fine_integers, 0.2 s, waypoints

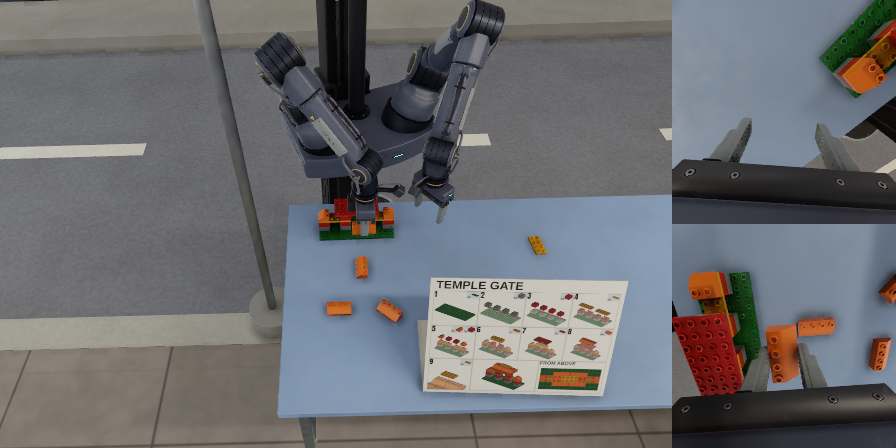R 421 -158 122, 0 0 -100, 95 -32 0, 31. L 424 41 106, 0 0 -100, -94 -34 0, 74. Base. Camera 1223 -511 1185, -61 21 -77, 35 94 -2
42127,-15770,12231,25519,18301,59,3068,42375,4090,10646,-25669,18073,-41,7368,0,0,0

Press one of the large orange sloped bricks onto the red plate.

37982,-13287,12843,25550,18340,13,0,45006,8993,9692,-27155,15773,-9,7368,2,-2,1
